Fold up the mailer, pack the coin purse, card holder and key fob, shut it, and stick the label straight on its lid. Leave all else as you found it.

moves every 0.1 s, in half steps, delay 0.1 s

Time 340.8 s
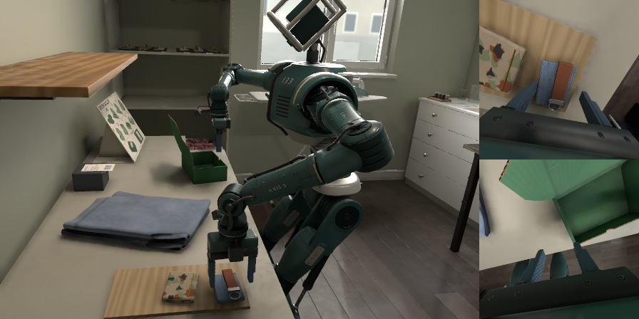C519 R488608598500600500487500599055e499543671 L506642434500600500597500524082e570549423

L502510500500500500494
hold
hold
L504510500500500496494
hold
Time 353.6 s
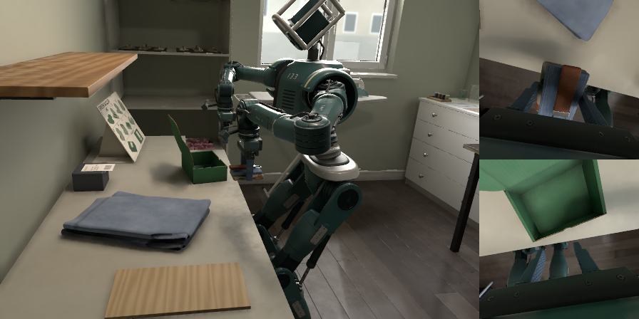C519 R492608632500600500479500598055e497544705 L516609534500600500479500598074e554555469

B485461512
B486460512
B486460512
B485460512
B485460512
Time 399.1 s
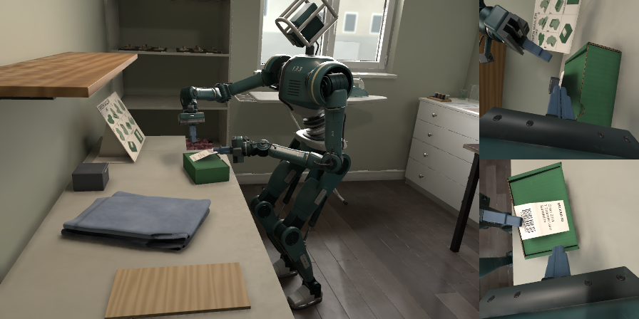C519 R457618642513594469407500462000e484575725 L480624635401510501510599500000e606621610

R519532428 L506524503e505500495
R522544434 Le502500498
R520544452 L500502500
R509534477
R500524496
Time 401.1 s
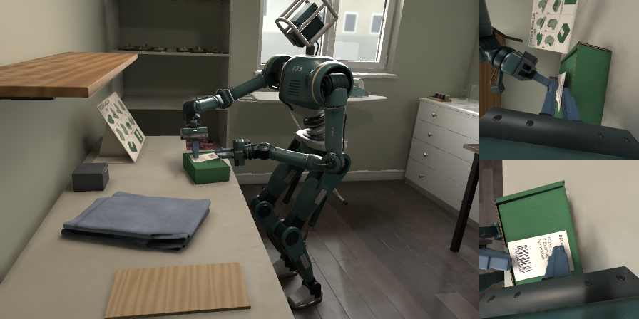C519 R461628627512594468407499462000e487579712 L483626636401510501510599500013e605621603

L523498509
R500508502 L537494509e528494487
R500494500 L562486505e536486454
R517486508 L574478489500500500537e542476435
R546484518 L569472462
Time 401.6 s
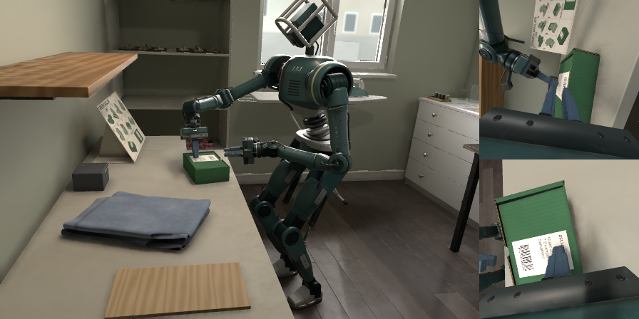C519 R463627628513594468407500462000e487579713 L496624637401511501511599500019e614618596

R552496522 L559468443
R533510514 L554468432
R513518506 L551468428
R504522500 L551468428
R500518500 L541476444
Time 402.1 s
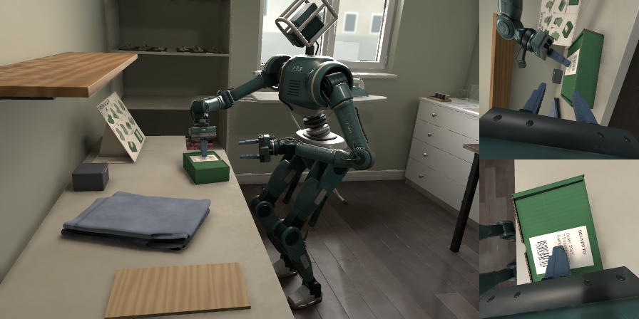C519 R470629631512594468407500462000e488582719 L511615620401511501511599500050e629605578

L519488474
R500506500 L501498492
R500494500
R515484506e494492513
R546482518
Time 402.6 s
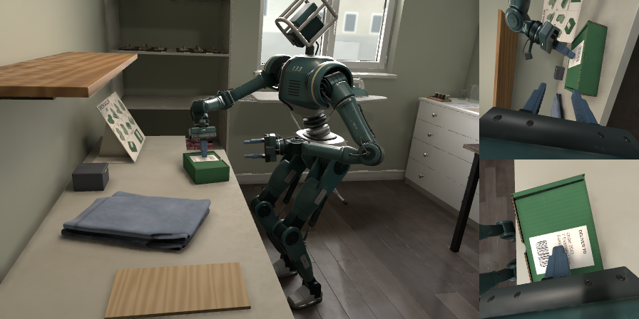C519 R471627631513594469407500462000e487581720 L513614616401510501510599500050e632601576

R552496522
R533510514
R512518503
R504522500
R502518500
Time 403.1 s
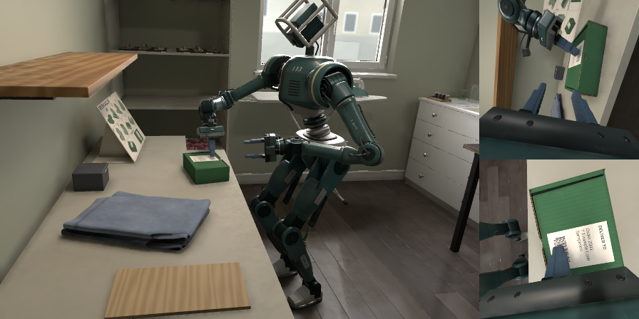C519 R479629635512594468407499462000e488584725 L514613616401510501510599500050e632601576

hold
hold
R502514500500500498500
hold
hold
R495474511502500498540
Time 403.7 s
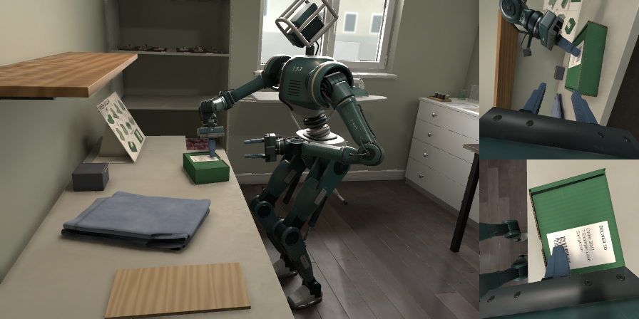C519 R479629635513594468407499463000e489584725 L514614616401510501510599500050e632601576

R486438529502500498540
R471428559500500500540
R459448588500500500540
R452458601
R451460603
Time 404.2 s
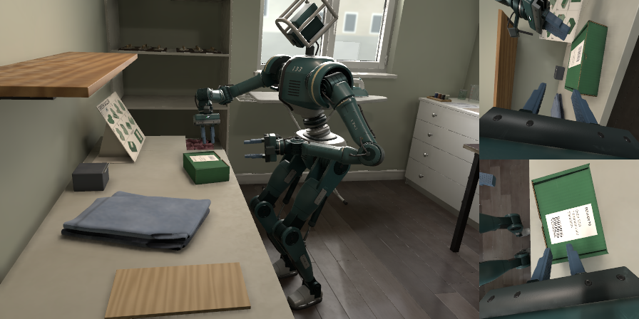C519 R470614655513594468407500463042e487577739 L513614616401510501510599500050e632602576

R451462603
R456464595
R473478559e509476543
R489492521
hold
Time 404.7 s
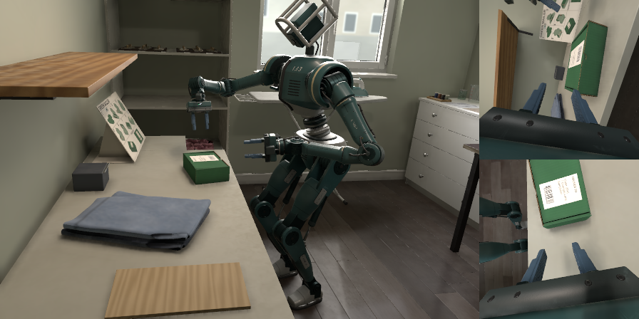C519 R462608671513594468407500463050e489571754 L513614616401510501510599500050e632601576

hold
hold
hold
hold
hold
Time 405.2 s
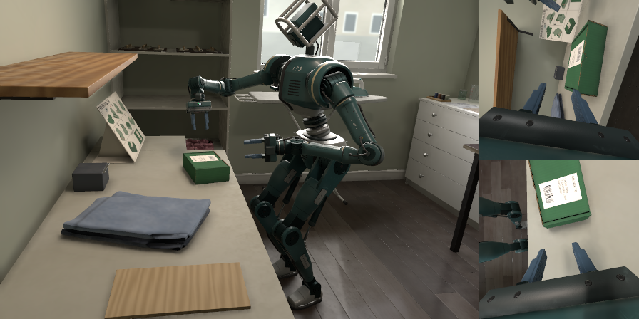C519 R462608671513594468407500463050e489571753 L513614616401510501510599500050e632601576

hold
hold
hold
hold
hold
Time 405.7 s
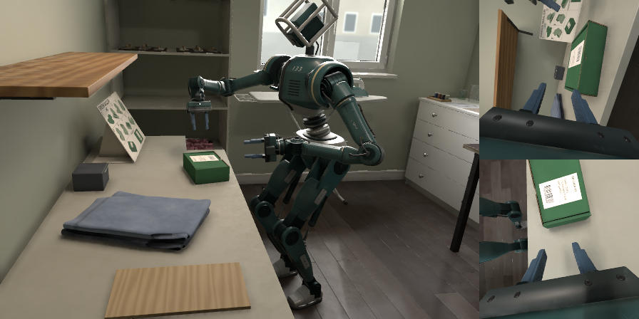C519 R462608671513594468407500463050e489571753 L513614616401510501510599500050e632601576

done
